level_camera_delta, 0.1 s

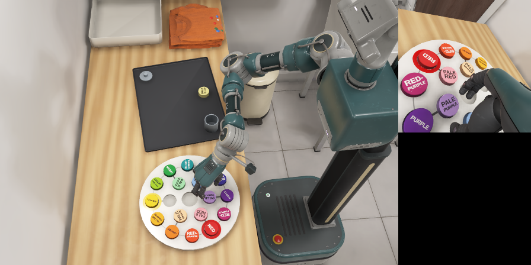R 24 1173 526, -1 100 0, -78 -1 -62, 49, tips 15 15 124, 24 78 126, 7 79 126, -10 41 60, -22 40 54. Base. Camera 1232, -1 84 54, 100 1 0

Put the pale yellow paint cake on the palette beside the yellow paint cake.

R498484553500509500501t500500500i500500500m500500500r500499504l500500503 B500500500
